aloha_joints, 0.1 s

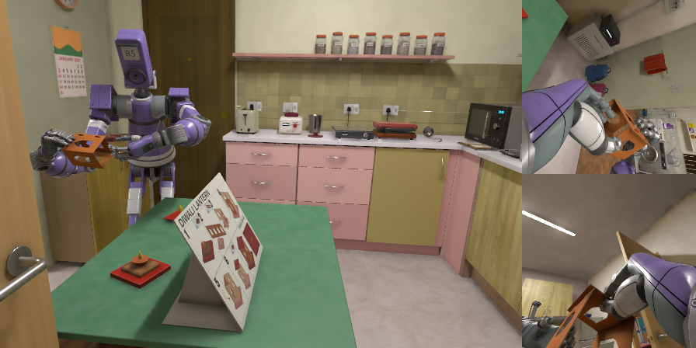R joints 56 12 12 80 119 -54 -51, 622 -172 1091, 41 91 0, 45 -20 87, 0, tips 16 39 124, 21 50 125, 4 50 125, -13 48 121. L joints 102 22 -67 48 138 -61 39, 647 -15 1081, -40 -91 5, -78 37 51, 33, tips 15 -23 124, 21 -71 125, 4 -71 125, -12 -71 122. Torso joints 413. Base. Camera 1958 291 1303, -95 17 -25, 17 98 2
[1.783, 0.390, -1.161, 0.835, 2.415, -1.071, 0.680, 0.35, 0.015, -0.023, 0.124, 0.021, -0.071, 0.125, 0.004, -0.071, 0.125, -0.012, -0.071, 0.122, 0.970, 0.205, 0.210, 1.404, 2.085, -0.951, -0.894, 0.00, 0.016, 0.039, 0.124, 0.021, 0.050, 0.125, 0.004, 0.050, 0.125, -0.013, 0.048, 0.121, 0.413, 0.000, 0.000, 0.000]

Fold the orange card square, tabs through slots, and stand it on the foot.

[1.784, 0.388, -1.162, 0.832, 2.415, -1.071, 0.680, 0.34, 0.015, -0.023, 0.124, 0.021, -0.071, 0.125, 0.004, -0.071, 0.125, -0.012, -0.071, 0.122, 0.971, 0.205, 0.211, 1.402, 2.086, -0.952, -0.895, 0.00, 0.018, 0.065, 0.112, 0.019, 0.028, 0.113, 0.005, 0.048, 0.125, -0.012, 0.044, 0.120, 0.413, 0.010, -0.019, 0.032]
